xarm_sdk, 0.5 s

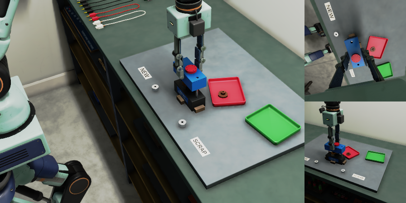R 518 -100 128, 0 0 -100, 100 -5 0, 43. Base. Camera 78 -808 761, 31 68 -67, 88 -47 -7
arm.set_servo_cartesian([518.2, -100.0, 128.4, -180.0, 0.1, 87.0])
arm.set_gripper_position(266)
base.move(0.0, 0.0, 0.0)

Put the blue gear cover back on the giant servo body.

arm.set_servo_cartesian([517.3, -100.5, 115.1, -180.1, 0.0, 87.0])
arm.set_gripper_position(214)
base.move(0.1, -0.1, 0.0)
